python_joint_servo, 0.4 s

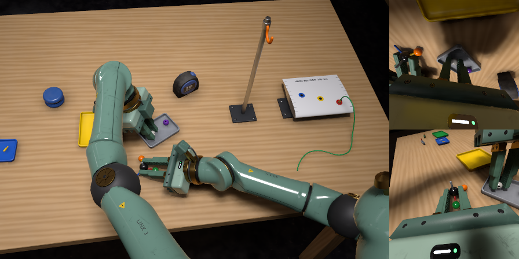R joints 63 -23 -72 45 -129 24 -32, 523 337 19, 31 86 -40, 95 -28 13, 21. L joints 85 33 -65 37 131 -114 110, 628 321 21, -12 -41 -90, 95 -32 2, 16. Torso joints 234. Camera 18 312 962, 54 -9 -83, -8 -99 6
right.servo_j([1.106, -0.409, -1.253, 0.789, -2.250, 0.418, -0.556])
right.gripper.move(0.021)
left.servo_j([1.476, 0.573, -1.143, 0.654, 2.293, -1.987, 1.928])
left.gripper.move(0.016)
torso.move(0.234)

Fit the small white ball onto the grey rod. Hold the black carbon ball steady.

right.servo_j([1.107, -0.399, -1.249, 0.825, -2.302, 0.440, -0.512])
right.gripper.move(0.000)
left.servo_j([1.479, 0.602, -1.137, 0.716, 2.305, -1.995, 1.947])
left.gripper.move(0.000)
